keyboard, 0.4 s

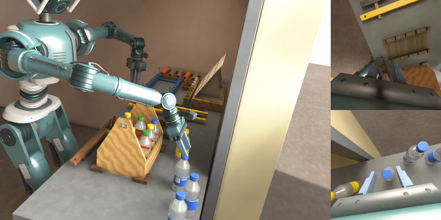R 150 591 1004, 48 87 -12, -25 0 -97, 56. L -105 533 1580, 0 100 0, 72 0 -70, 32. Base. Camera 1539, 5 40 92, 99 -12 0

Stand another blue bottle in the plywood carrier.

R> f26
